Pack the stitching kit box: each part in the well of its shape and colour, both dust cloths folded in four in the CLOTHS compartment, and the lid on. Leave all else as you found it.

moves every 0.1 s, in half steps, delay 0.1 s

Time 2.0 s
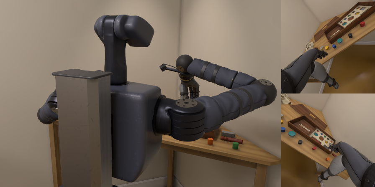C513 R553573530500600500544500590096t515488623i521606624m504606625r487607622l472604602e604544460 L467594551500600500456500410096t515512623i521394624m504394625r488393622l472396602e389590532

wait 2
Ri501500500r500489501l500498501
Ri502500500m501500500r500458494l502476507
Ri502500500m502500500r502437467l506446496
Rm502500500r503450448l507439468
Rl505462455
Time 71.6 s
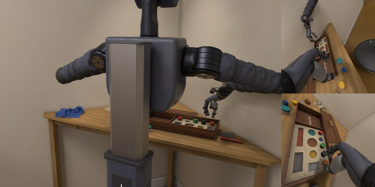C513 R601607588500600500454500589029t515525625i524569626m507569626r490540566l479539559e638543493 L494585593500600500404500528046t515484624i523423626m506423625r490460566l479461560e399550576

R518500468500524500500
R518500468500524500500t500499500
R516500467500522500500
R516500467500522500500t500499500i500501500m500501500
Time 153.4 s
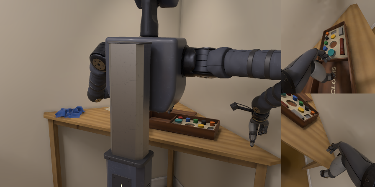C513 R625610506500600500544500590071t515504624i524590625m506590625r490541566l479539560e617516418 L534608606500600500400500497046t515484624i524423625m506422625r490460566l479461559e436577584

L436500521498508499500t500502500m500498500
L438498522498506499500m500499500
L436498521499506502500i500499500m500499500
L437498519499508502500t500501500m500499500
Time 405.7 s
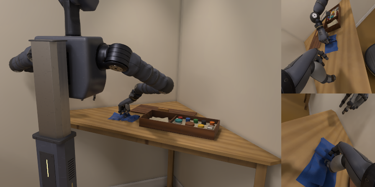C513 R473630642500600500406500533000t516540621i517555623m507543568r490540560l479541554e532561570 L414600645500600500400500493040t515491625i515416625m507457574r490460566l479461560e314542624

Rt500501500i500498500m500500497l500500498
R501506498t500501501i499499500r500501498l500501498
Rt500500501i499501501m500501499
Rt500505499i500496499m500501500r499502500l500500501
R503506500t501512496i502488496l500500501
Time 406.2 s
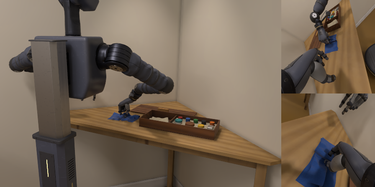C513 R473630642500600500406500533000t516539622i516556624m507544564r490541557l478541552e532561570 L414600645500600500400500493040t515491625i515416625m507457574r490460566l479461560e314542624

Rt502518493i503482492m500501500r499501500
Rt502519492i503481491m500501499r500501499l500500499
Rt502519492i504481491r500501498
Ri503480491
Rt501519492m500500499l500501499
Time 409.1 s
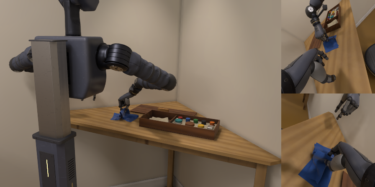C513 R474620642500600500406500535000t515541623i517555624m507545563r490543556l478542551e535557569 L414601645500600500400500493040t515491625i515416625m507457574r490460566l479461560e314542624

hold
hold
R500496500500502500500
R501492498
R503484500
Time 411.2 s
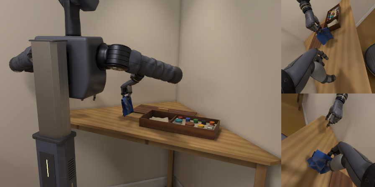C513 R478599641500600500409500542000t515541623i517555624m507545563r490543556l478542551e542546566 L414601645500600500400500493040t515491625i515416625m507457574r490460566l479461560e314542624

hold
hold
hold
hold
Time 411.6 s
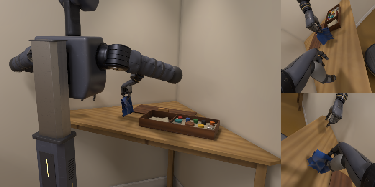C513 R478599641500600500409500542000t515541623i517555624m507545563r490543556l478542551e542546566 L414601645500600500400500493040t515491625i515416625m507457574r490460566l479461560e314542624

hold
hold
hold
hold
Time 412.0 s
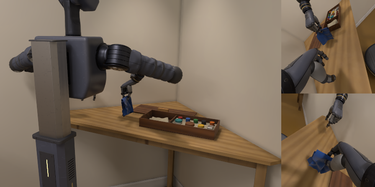C513 R478599641500600500409500542000t515541623i517555624m507545563r490543556l478542551e542546566 L414601645500600500400500493040t515491625i515416625m507457574r490460566l479461560e314542624

hold
hold
hold
hold
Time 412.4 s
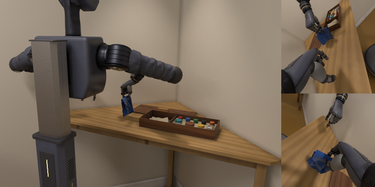C513 R478599641500600500409500542000t515541623i517555624m507545563r490543556l478542551e542546566 L414601645500600500400500493040t515491625i515416625m507457574r490460566l479461560e314543624

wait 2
R504500498
R508502496
R516504492
R524504487
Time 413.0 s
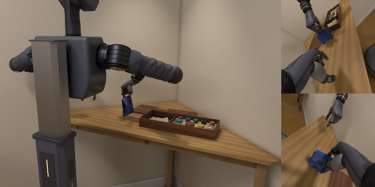C513 R479599640500600500409500542000t515541623i517555624m507545563r490543556l478542551e543547565 L414601645500600500400500493040t515491625i515416625m507457574r490460566l479461560e314543624

R530506485500502500500
R532508483
R533508482
R534508483
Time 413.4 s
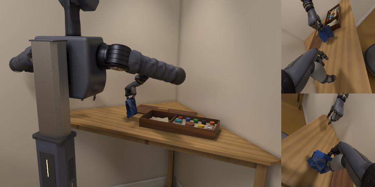C513 R486601636500600500410500543000t515541623i517555624m507545563r490543556l478542551e546547559 L414601645500600500400500493040t515491625i515416625m507457574r490460566l479461560e314543624

R534508483
R534508483e513494475
R534508483e513492475
R534506483500502500500
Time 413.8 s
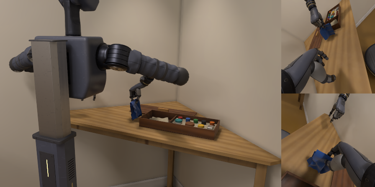C513 R493602633500600500410500543000t515541623i517555624m507545563r490543556l478542551e548546554 L414601645500600500400500493040t515491625i515416625m507457574r490460566l479461560e314542624

R534506483
R533504484
R536504484
R536504484
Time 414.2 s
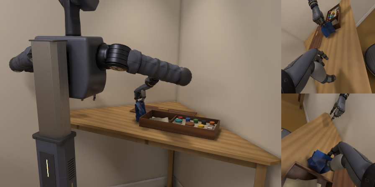C513 R500603629500600500410500544000t515541623i517555624m507545563r490543556l478542551e550546549 L414601645500600500400500493040t515491625i515416625m507457574r490460566l479461560e314542624

R534504483
R534504483
R534504483
R533506484
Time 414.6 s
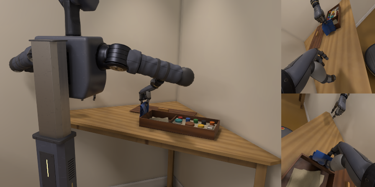C513 R508604625500600500410500544000t515541623i517555624m507545563r490543556l478542551e552545543 L414601645500600500400500493040t515491625i515416625m507457574r490460566l479461560e314542624

R533508484
R533510484
R533512484
R533514484
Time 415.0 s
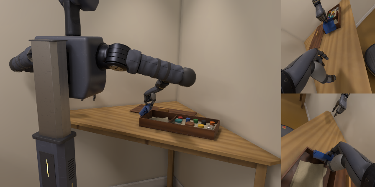C513 R517607621500600500410500544000t515541623i517555624m507545563r490543556l478542551e553545538 L414601645500600500400500493040t515491625i515416625m507457574r490460566l479461560e314542624

R532514483e505492486
R530514485
R532516486
R532518483
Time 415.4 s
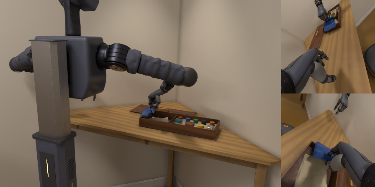C513 R524610618500600500410500544000t515541623i517555624m507545563r490543556l478542551e554544534 L414601645500600500400500493040t515491625i515416625m507457574r490460566l479461560e314543624

R529516487
R523514489
R516510492
R510506497
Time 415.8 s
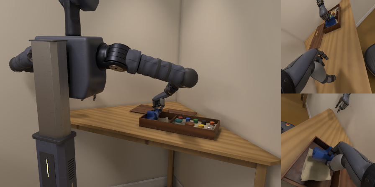C513 R528613615500600500410500544000t515541623i517555624m507545563r490543556l478542551e554545533 L414601645500600500400500493040t515491625i515416625m507457574r490460566l479461560e314542624

R504502498
hold
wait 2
R503500500
R506502499
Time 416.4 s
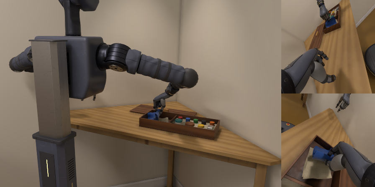C513 R529614615500600500410500544000t515541623i517555624m507545563r490543556l478542551e554545532 L414601645500600500400500493040t515491625i515416625m507457574r490460566l479461560e314542624

R508506499500500503500
R511508495504500505500
R512510494504500505500
R517512493503500507500
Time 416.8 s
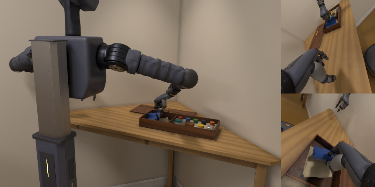C513 R531615614498600502410497544000t515541623i517555624m507545563r490543556l478542551e554546531 L414601645500600500400500493040t515491625i515416625m507457574r490460566l479461560e314542624

R516512494503500507500
R515514493503500507500
R515514493504500508500
R516514494504500508500
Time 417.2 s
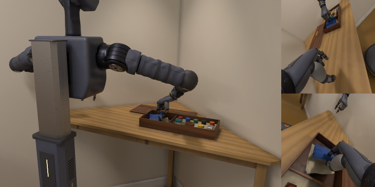C513 R534617613493600503410492544000t515541623i517555624m507545563r490543556l478542551e554547530 L414601645500600500400500493040t515491625i515416625m507457574r490460566l479461560e314542624

R515516493504500508500
R512516494506500509500
R511516495505500511500
R510512497504500508500
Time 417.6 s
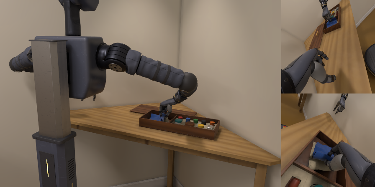C513 R537621612486599507411485543000t515541623i517555624m507545563r490543556l478542551e553549530 L414601645500600500400500493040t515491625i515416625m507457574r490460566l479461560e314542624

R507510497502500504500
R504506498500500503500
hold
hold
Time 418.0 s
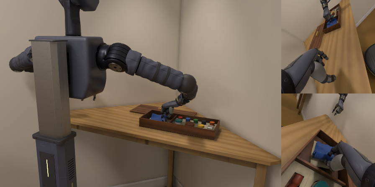C513 R538623612482598509412480543000t515541623i517555624m507545563r490543556l478542551e552551530 L414601645500600500400500493040t515491625i515416625m507457574r490460566l479461560e314542624

hold
Rt503518493i503481492m500500501r500500501l501499501
Rt502508497i501490496m500500502r500498503l500500502
Rt501492501i500506500m500499506r500499505l501497505
Rt501487502i499511501m499499506r500499505l500498504
Rt500485502i498513502r500499504
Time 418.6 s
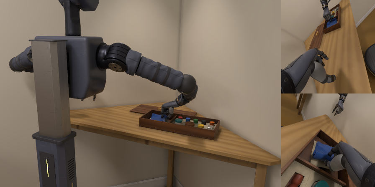C513 R538623611482598509412480543000t515538623i516557624m507544567r490541560l478540554e552552530 L414601645500600500400500493040t515491625i515416625m507457574r490460566l479461560e314542624

Rt500491501i499507501m500500502r500500502l500500502
Rt500497500m500500502r500500502
Rt500501500m500500502r500500502l501500502
Rt500501500m500500502r500500502l501500502
Rm500500502r500500502
Rm500500502l500500501
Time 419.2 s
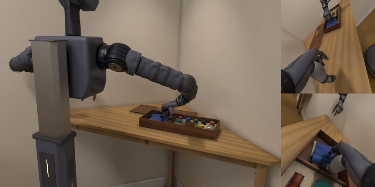C513 R539623611482598509412480543013t515527625i515567625m506544573r490540566l478539559e552551530 L414601645500600500400500493040t515491625i515416625m507457574r490460566l479461560e314542624

Ri500499500m500500502r500499501l500500501
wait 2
R500496500
R500490500
R503480500
R503472500t500499500i500501500
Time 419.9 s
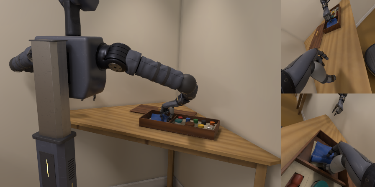C513 R539622611482598509412480543013t515527625i515566625m506544574r490540566l478539559e552551529 L414601645500600500400500493040t515491625i515416625m507457574r490460566l479461560e314542624

R503466500
R503464500e509476494
R500464503500502500500e508478496
R500466510498506499500t500499500i500501500
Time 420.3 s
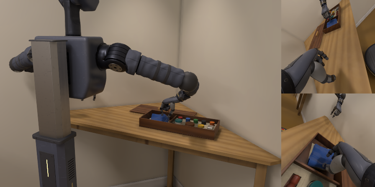C513 R539614611482598509412480543014t515526625i515567625m506544574r490540566l478539559e554546528 L414601645500600500400500493040t515491625i515416625m507457574r490460566l479461560e314542624

R501468513498512496500
R498470516496518495500
R497472518495518494500
R496472519495518494500t500499500i499501500
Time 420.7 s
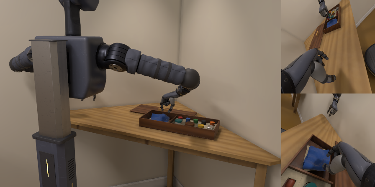C513 R539607614486599508416484552015t515526625i516568625m506544574r490540566l478539559e555543527 L414601645500600500400500493040t515491625i515416625m507457574r490460566l479461560e314542624

R498472520495518494500
R498472520497518493500
R497476518497516493500i500501500
R497478515498514496500
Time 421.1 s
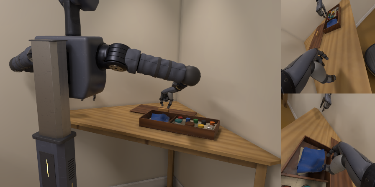C513 R539602618491599506423489562016t515525625i515568625m506544574r490540566l478539559e556541526 L414601645500600500400500493040t515491625i515416625m507457574r490460566l479461560e314542624

R497484510497510498500
R500492507498506499500
hold
R500500500
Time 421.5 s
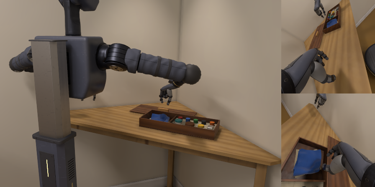C513 R539599621494600505428492569017t515525625i515569625m506544574r490540566l478539559e556539527 L414601645500600500400500493040t515491625i515416625m507457574r490460566l479461560e314542624

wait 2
Rt500498500i500502500m500500501
Rt500491502i501511502m499501511
Rt500478502i503523502m498510532
Rt500470499i506529499m498538546
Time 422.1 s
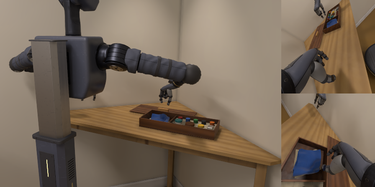C513 R539599621494600505428492569026t515519626i516577627m506544581r490540566l478539559e556539527 L414601645500600500400500493040t515491625i515416625m507457574r490460566l479461560e314542624

Rt500473496i506522497m500558537
Ri506514497m502545517
Rm502526502
Rm501511499
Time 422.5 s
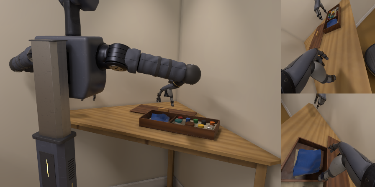C513 R539599621494600505428492569096t515489623i523605624m506598626r490540566l478539559e556539527 L414601645500600500400500493040t515491625i515416625m507457574r490460566l479461560e314542624

Rm500506500
hold
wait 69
R499500504498504499500t500505502i500495501m500495500
R500500510498508499500t500507502
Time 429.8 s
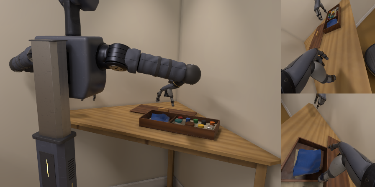C513 R539599621494600505428492569096t515488623i524606624m506606625r490540566l478539559e556539527 L414601645500600500400500493040t515491625i515416625m507457574r490460566l479461560e314542624

R500500517498512499500i500495501m500495500
R500502524498520499500t500504501m500499500
R499502529498524499500t500511502i499494501m500496500r500500498l501500499
R500500534498528499500t500504500i500496500m500495500r500501500l501500500
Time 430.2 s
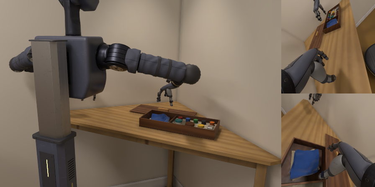C513 R539599625495600504437494577090t515495625i524600626m506601625r490540566l478539559e556540529 L414601645500600500400500493040t515491625i515416625m507457574r490460566l479461560e314542624

R499502536498530499500t500501499i500497500r500500501
R499504536498528499500t500498499i500498500m500495500r500500501
R502502536498528496500t500501499i500497499m500495500e499492522
R502502536498528496500t500504500m500495500e499490522
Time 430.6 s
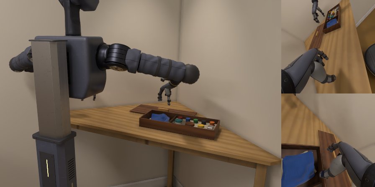C513 R539600633497600503455496589081t515499625i524595626m506595625r490540566l479539559e555539534 L414601645500600500400500493040t515491625i515416625m507457574r490460566l479461560e314542624

R499502536498528499500i500497500m500496500
R500502534498530499500t500504500i500494500m500495500
R500502534497530498500t500504500
R500504534497528498500t500504500i500495500m500495500
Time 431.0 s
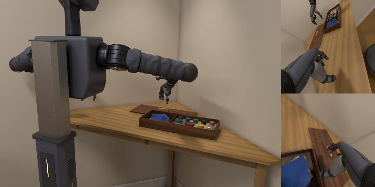C513 R539600640499600502473498596072t515503625i524590625m506589625r490540566l479539559e555539539 L414601645500600500400500493040t515491625i515416625m507457574r490460566l479461560e314543624

R500504537498528499500t500504500i500497500
R501506540498530499500t500504500i500496500m500496500
R501510540498530499500t500504500
R503514541500528497500t500504500i500496500m500496500
